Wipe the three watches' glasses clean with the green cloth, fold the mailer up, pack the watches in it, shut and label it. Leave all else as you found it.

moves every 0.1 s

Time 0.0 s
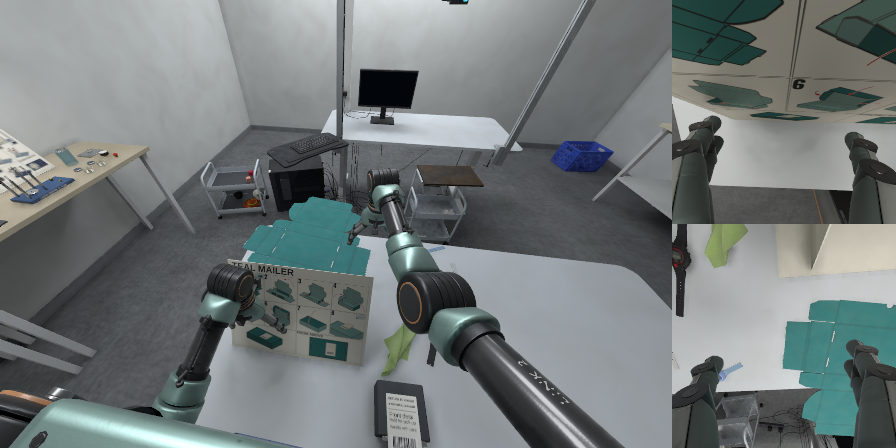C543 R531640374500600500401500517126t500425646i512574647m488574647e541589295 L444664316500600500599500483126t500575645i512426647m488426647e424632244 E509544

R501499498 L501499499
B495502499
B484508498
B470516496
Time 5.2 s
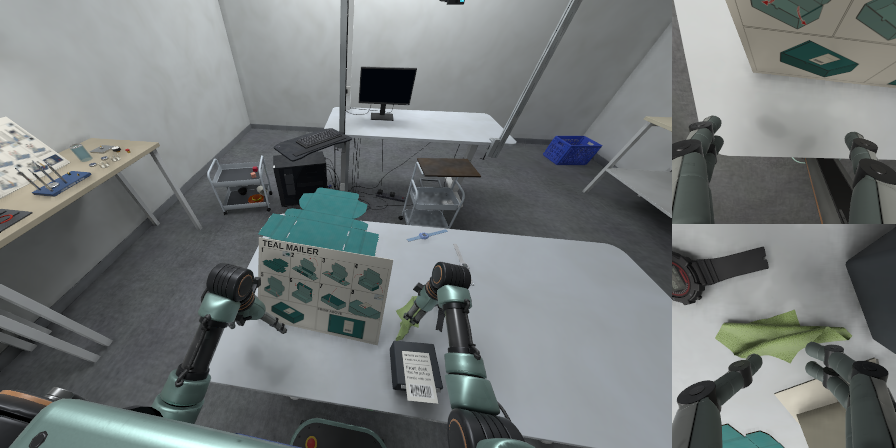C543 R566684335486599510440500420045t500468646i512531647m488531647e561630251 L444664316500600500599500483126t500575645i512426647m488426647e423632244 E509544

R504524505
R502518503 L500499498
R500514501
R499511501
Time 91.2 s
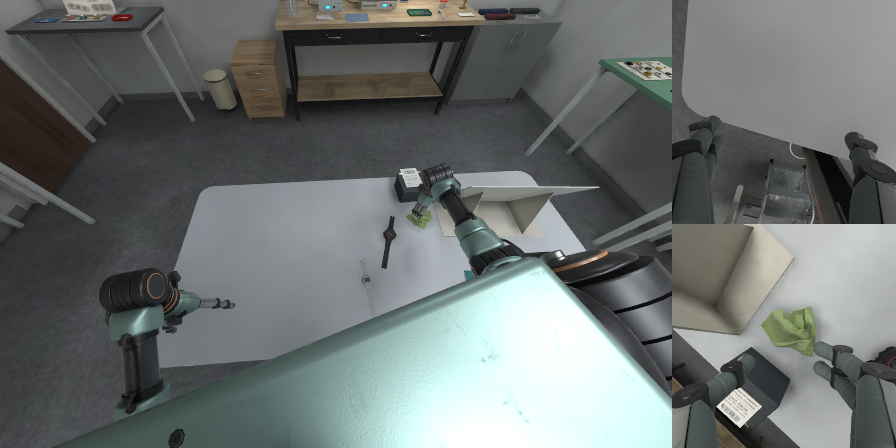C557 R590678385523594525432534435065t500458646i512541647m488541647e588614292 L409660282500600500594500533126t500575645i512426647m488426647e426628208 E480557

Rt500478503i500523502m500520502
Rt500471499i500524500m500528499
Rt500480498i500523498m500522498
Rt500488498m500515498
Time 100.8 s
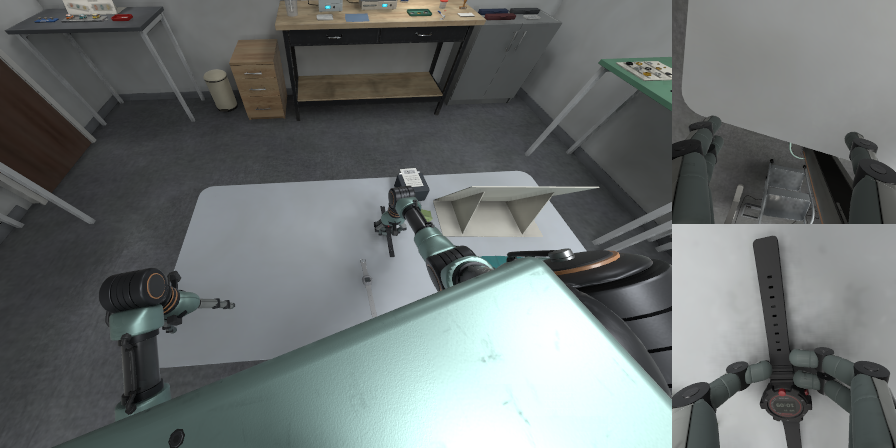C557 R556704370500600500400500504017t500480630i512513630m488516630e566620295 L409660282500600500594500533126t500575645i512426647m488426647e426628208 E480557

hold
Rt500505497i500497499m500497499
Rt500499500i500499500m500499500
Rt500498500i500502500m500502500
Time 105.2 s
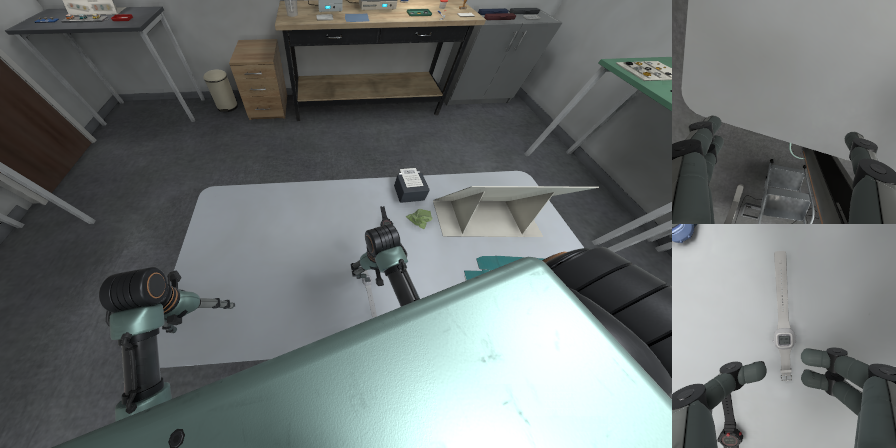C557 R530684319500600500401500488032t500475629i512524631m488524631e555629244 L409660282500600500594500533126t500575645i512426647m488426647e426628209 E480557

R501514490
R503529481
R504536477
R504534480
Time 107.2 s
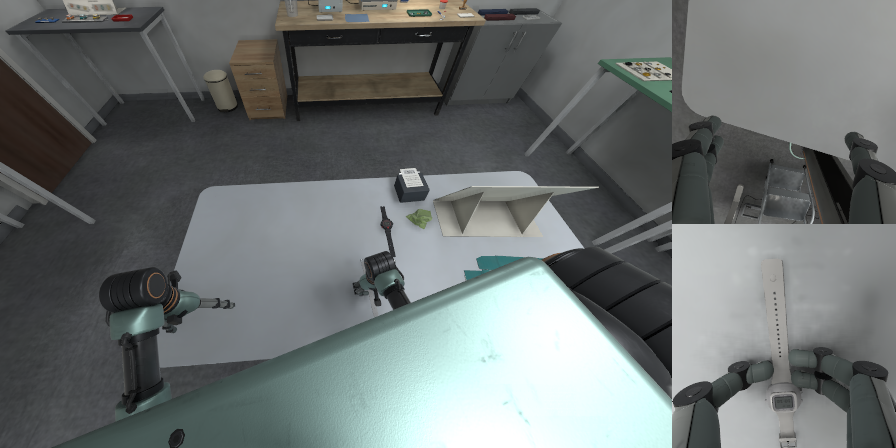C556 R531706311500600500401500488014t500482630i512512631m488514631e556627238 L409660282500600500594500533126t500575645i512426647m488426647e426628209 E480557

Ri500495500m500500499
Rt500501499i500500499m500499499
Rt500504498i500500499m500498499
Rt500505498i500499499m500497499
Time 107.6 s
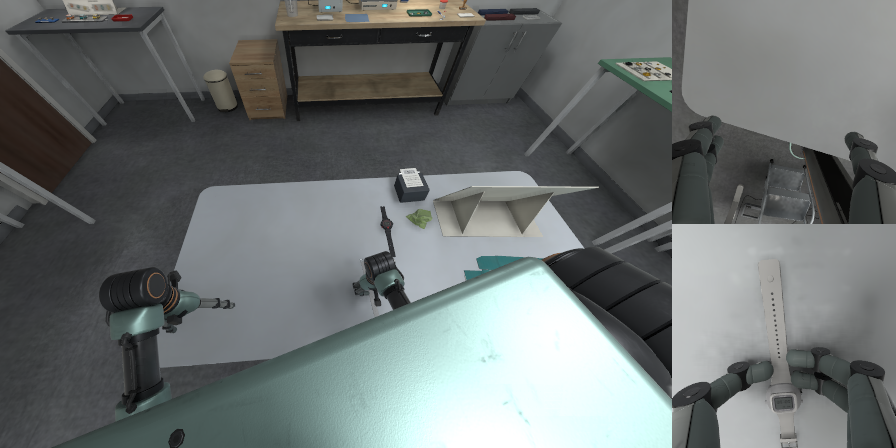C556 R531706310500600500401500488013t500481629i512510630m488514630e556627238 L409660282500600500594500533126t500575645i512426647m488426647e426628209 E480557

R501499499i500498499
Rm500496499
hold
hold
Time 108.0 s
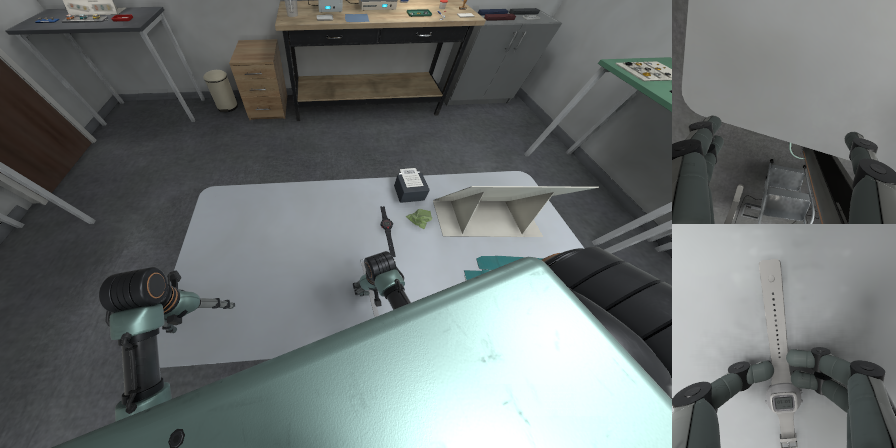C556 R531706310500600500401500488013t500482630i512510630m488514631e556627238 L409660282500600500594500533126t500575645i512426647m488426647e426628209 E480557

hold
hold
hold
hold
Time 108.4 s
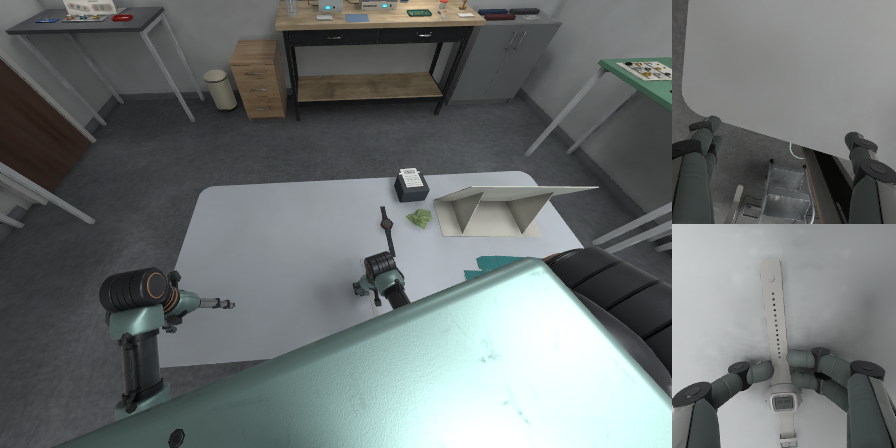C556 R531706310500600500401500488013t500482630i512510630m488514631e556627238 L409660282500600500594500533126t500575645i512426647m488426647e426628209 E480557

hold
R500500500
hold
hold
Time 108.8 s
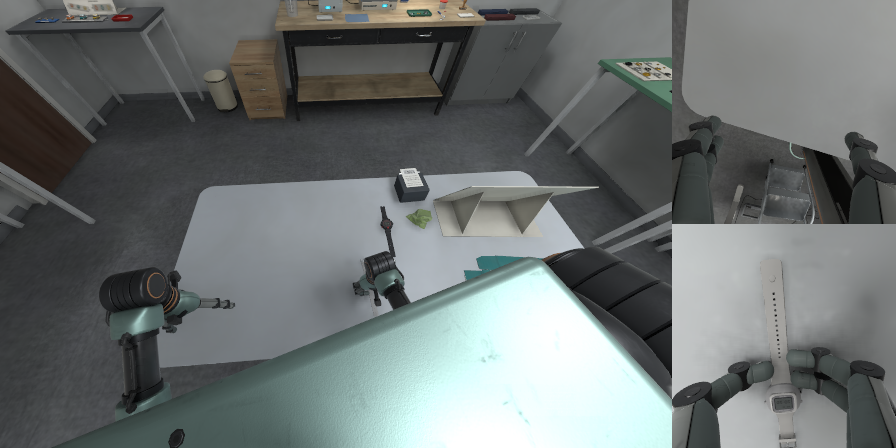C556 R531706311500600500401500488013t500482630i512510630m488514631e556627238 L409660282500600500594500533126t500575645i512426647m488426647e426628209 E480557

hold
Rt500506497i500496498m500495497
Rt500508496i500494497m500493496
R501496499
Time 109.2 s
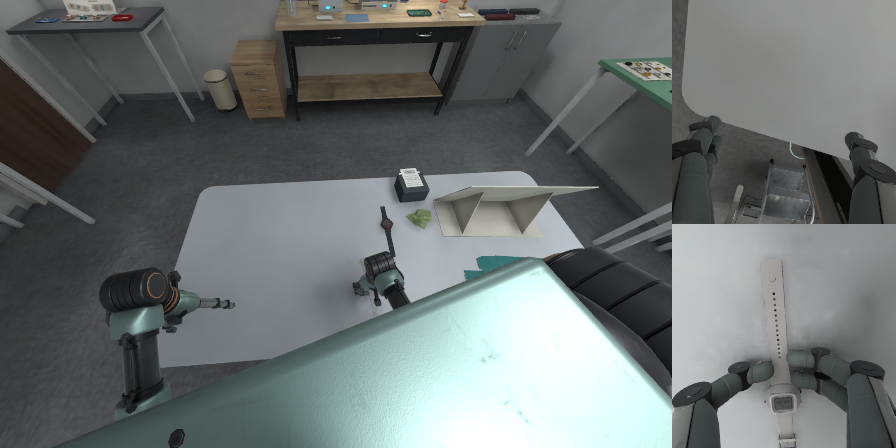C556 R531706311500600500401500488013t500482630i512510630m488513630e556627238 L409660282500600500594500533126t500575645i512426647m488426647e426628209 E480557

R501491499t500509496m500492496
R501488499
R500487500
R500484499
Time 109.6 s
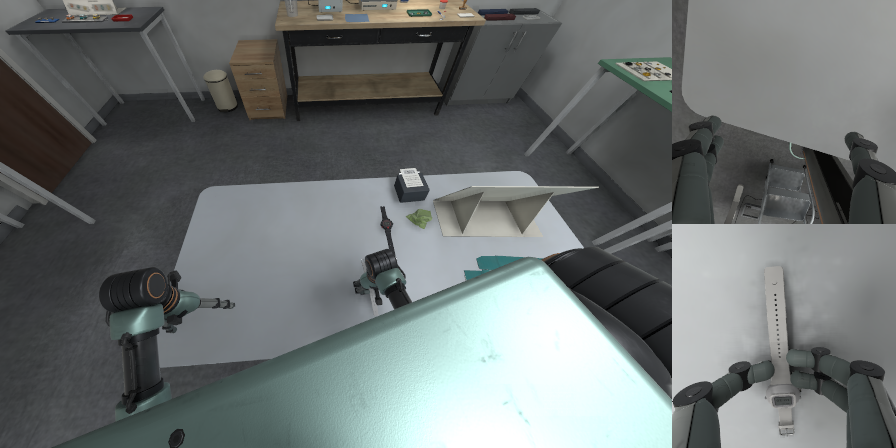C556 R531701311500600500401500488012t500482630i512510631m488513630e556627237 L409660282500600500594500533126t500575645i512426647m488426647e426628209 E480557

R500478500
R500467500
R500458500
R501453499
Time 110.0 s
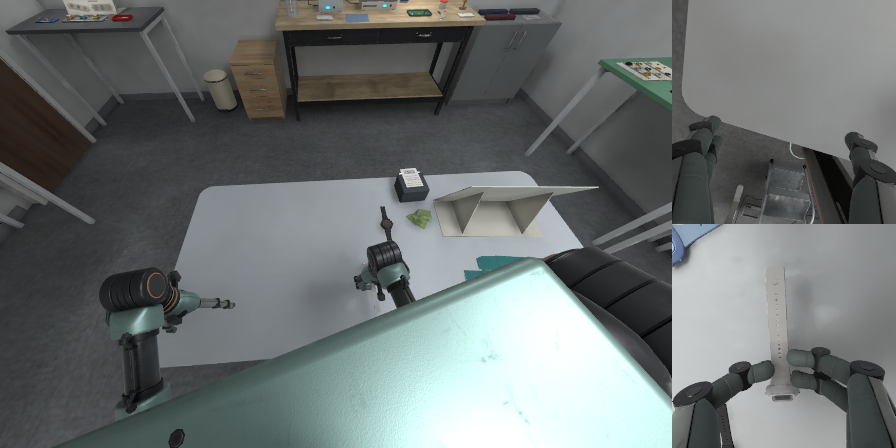C556 R531687311500600500401500488012t500482630i512510631m488513630e555627235 L409660282500600500594500533126t500575645i512426647m488426647e426628209 E480557

R501454499
R501470499
R500488499
hold
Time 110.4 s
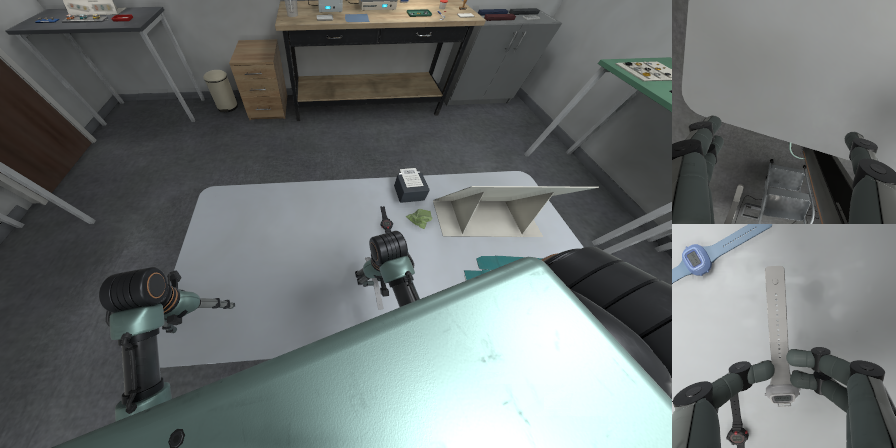C556 R531677310500600500401500488012t500482630i512511631m488513630e554627235 L409660282500600500594500533126t500575645i512426647m488426647e426628209 E480557

hold
hold
hold
hold
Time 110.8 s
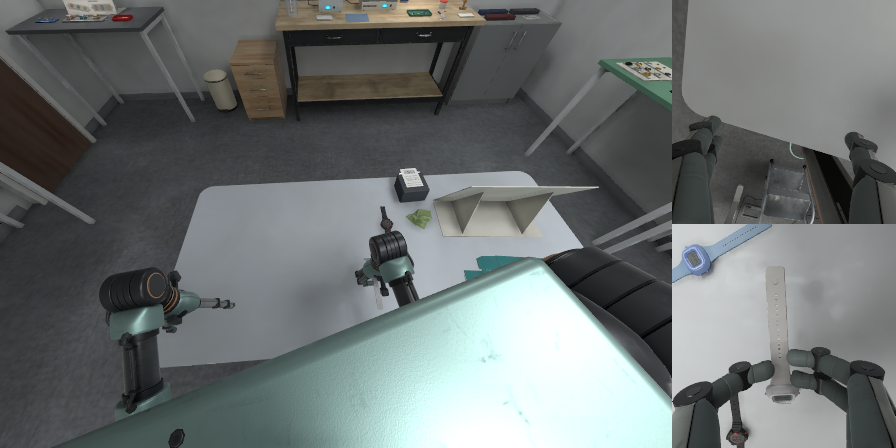C556 R531677310500600500401500488012t500482630i512511631m488513630e554627235 L409660282500600500594500533126t500575645i512426647m488426647e426628209 E480557

hold
R504501521
R506504542500501500500
R508505555500502500500
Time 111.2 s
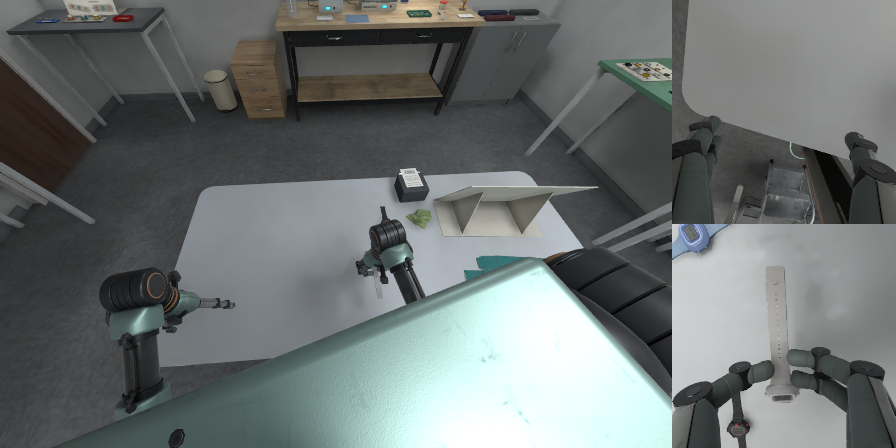C556 R533679321500600500401500489012t500482630i512511631m488513630e558629245 L409660282500600500594500533126t500575645i512426647m488426647e426628209 E480557

R507505554
R507504555500502500500
R507504553501502500500
R507504551501502500500
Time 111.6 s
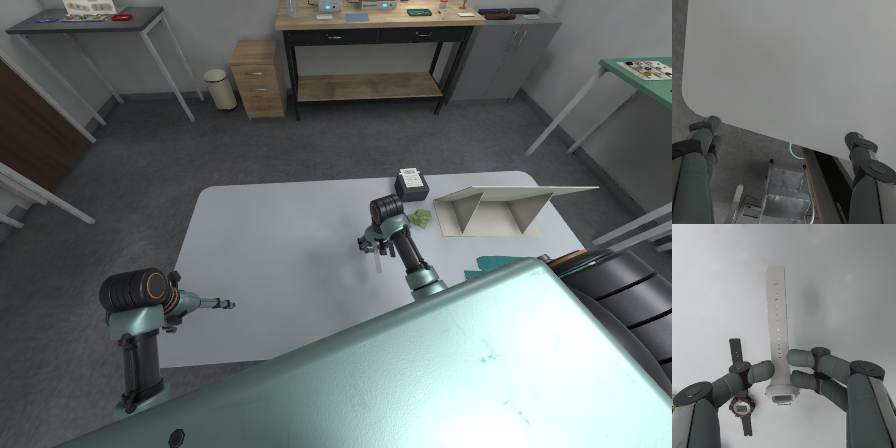C557 R535681343500600500400500491012t500482630i512511631m488513630e562629266 L409660282500600500594500533126t500575645i512426647m488426647e426628209 E480557

R507504553501502501500
R507504553
R507505552501502500500
R506510543
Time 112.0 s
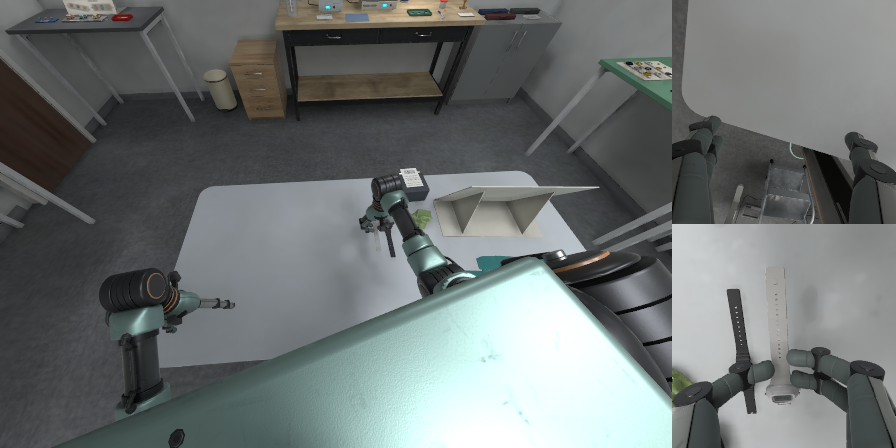C557 R538684365500600499400500494012t500482630i512511631m488513630e561624286 L409660282500600500594500533126t500575645i512426647m488426647e426628208 E480557

R506516531501502500500
R504521511
R502521495501500500500
R501522486
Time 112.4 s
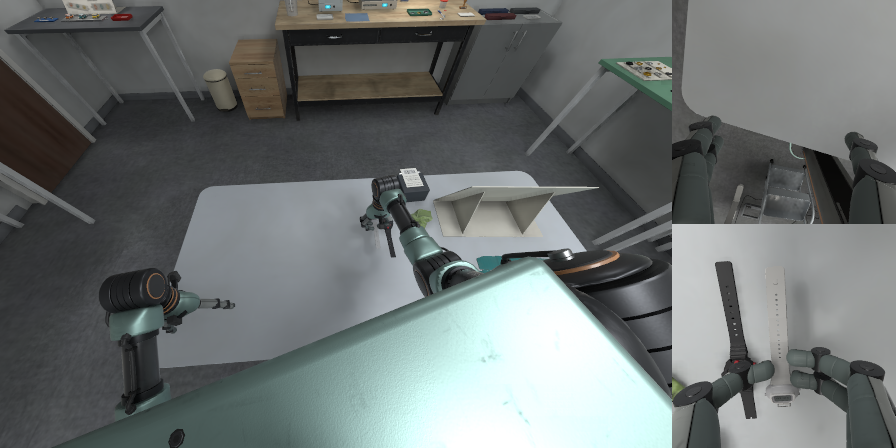C557 R540692369500600500400500495012t500482630i512511631m488513630e559622293 L410660282500600500594500533126t500575645i512426647m488426647e426628208 E480557

R501521485
R501519487
R501517490
R500516492
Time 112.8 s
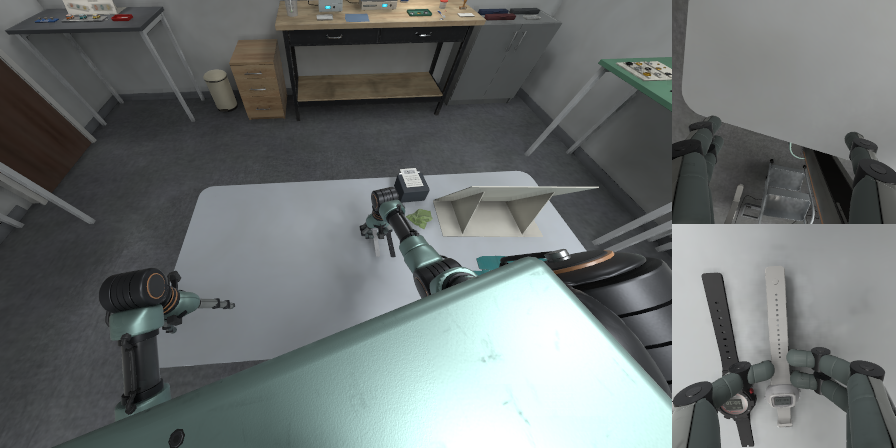C557 R540700364500600500400500495012t500482630i512511631m488513630e559623289 L409660282500600500594500533126t500575645i512426647m488426647e426628208 E480557

R500515493
R500508495
R501502497
hold
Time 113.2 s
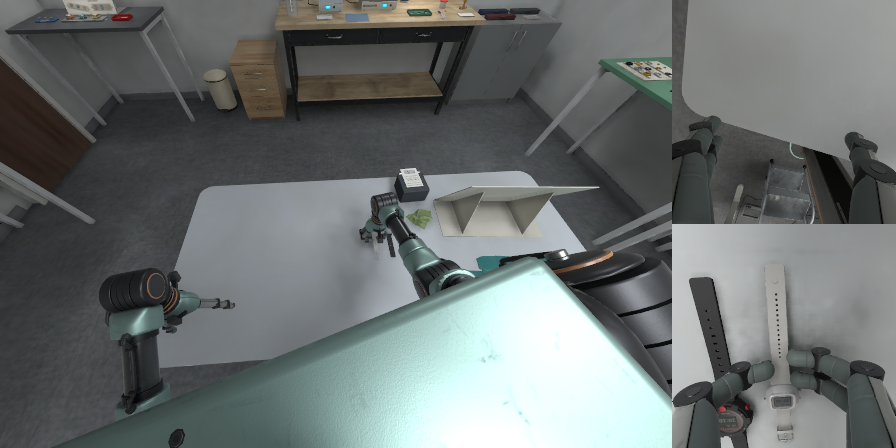C557 R540704363500600500400500495012t500482630i512511631m488513630e559624288 L410660282500600500594500533126t500575645i512426647m488426647e426628208 E480557

hold
hold
Rt500507496i500495498m500494497
Rt500502499i500498499m500498499
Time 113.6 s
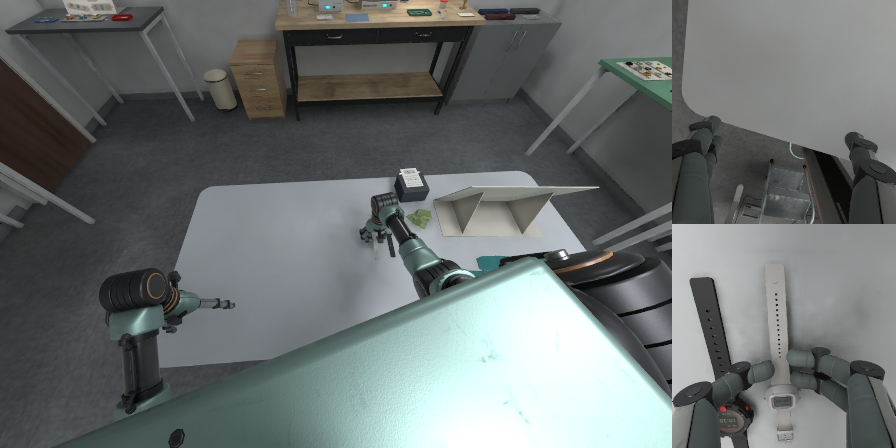C557 R540704363500600500400500495012t500482630i512511631m488513630e559624288 L410660282500600500594500533126t500575645i512426647m488426647e426628208 E480557

R500499499t500499500i500501500m500501500
Rt500498500i500502500m500502500
Rt500496500i500504500m500504500
Rt500495500i500506500m500505500
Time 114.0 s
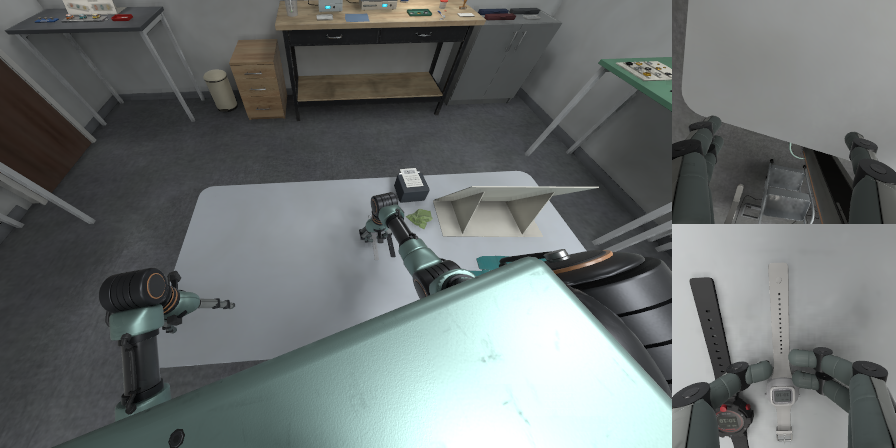C557 R540704363500600500400500495018t500480630i512513631m488516630e559624288 L410660282500600500594500533126t500575645i512426647m488426647e426628208 E480557

Rt500492500i500513500m500510500
Rt500495500
hold
hold
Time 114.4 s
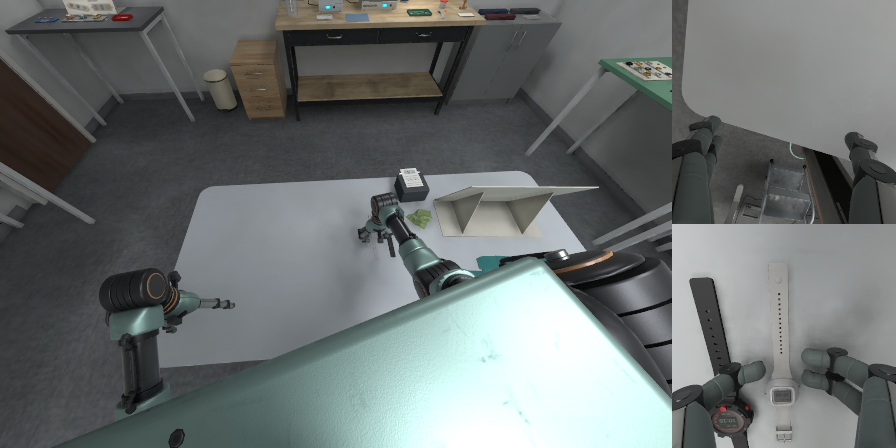C557 R540704363500600500400500495033t500474630i512525631m488524630e559624288 L410660282500600500594500533126t500575645i512426647m488426647e426628208 E480557

hold
hold
hold
hold
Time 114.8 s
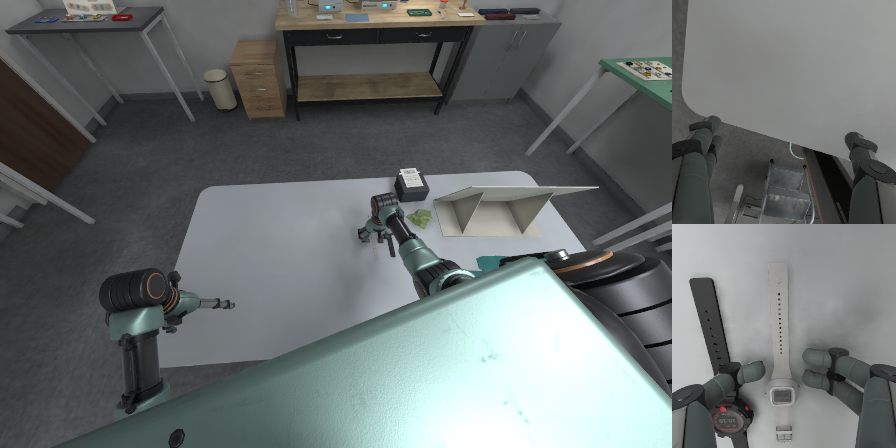C557 R540704363500600500400500495034t500474630i512525631m488525630e559624288 L410660282500600500594500533126t500575645i512426647m488426647e426628208 E480557

hold
hold
R500497499
R500489499
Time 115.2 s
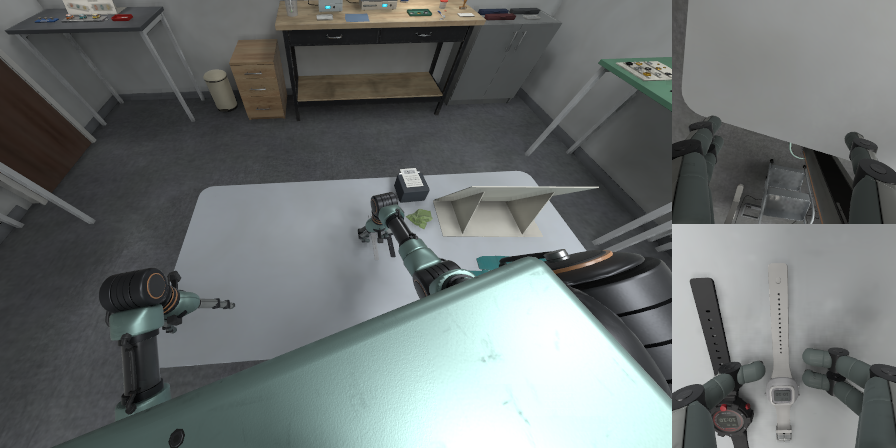C557 R540704363500600500400500495034t500474630i512525631m488525630e559624288 L409660282500600500594500533126t500575645i512426647m488426647e426628208 E480557

R500478499
R501467499
R501460500
R500452500
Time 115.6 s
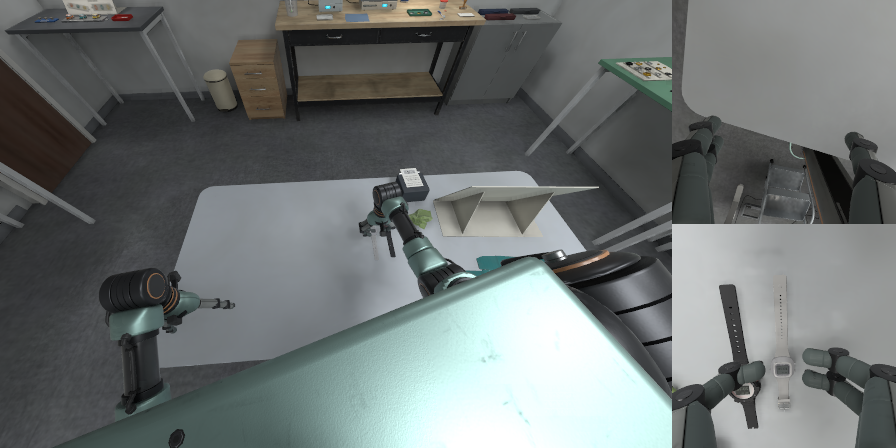C557 R540689363500600501400500495034t500474630i512525631m488525630e561624286 L409660282500600500594500533126t500575645i512426647m488426647e426628208 E480557

R500453499
R500468499
hold
hold
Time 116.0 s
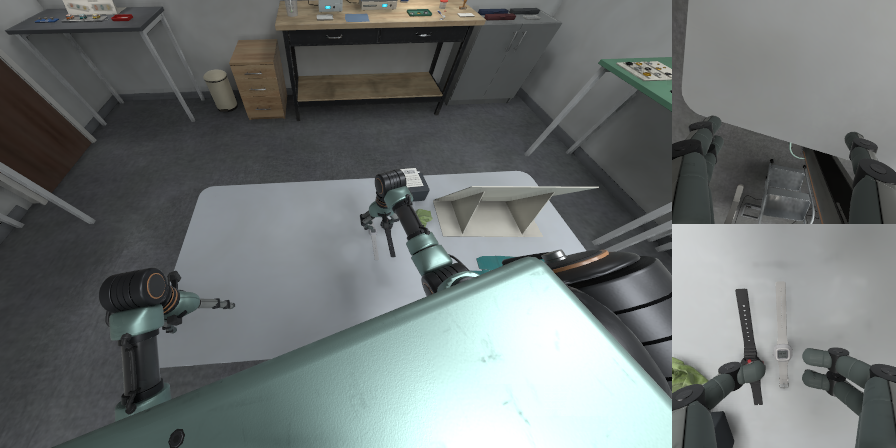C557 R540679363500600500400500495034t500474630i512525631m488525630e564624286 L409660282500600500594500533126t500575645i512426647m488426647e426628209 E480557

hold
R507500480500508500500t500501499i500499499m500499500
R514501460500516500500
R519503448500519500500t500501500i500499500
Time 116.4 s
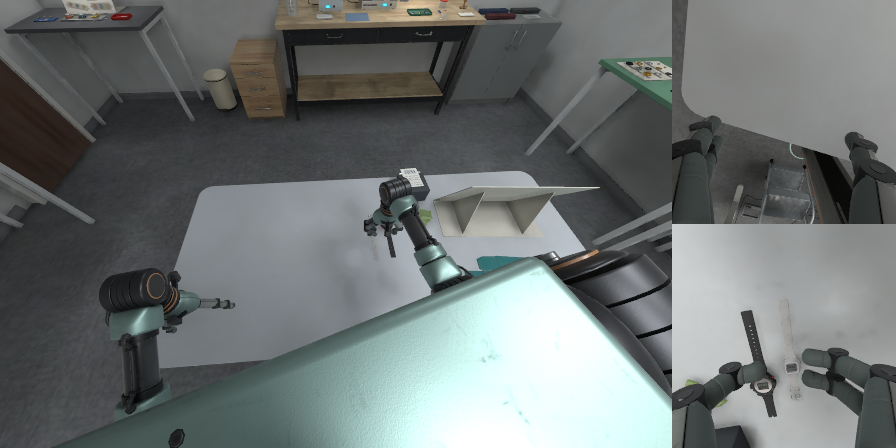C557 R543679355500600500400500506033t500474629i512525630m488524630e568626279 L410660282500600500594500533126t500575645i512426647m488426647e426628208 E480557

R518502449500519500500
R518503450500520500500
R517503451500520500500
R517503450499520500500
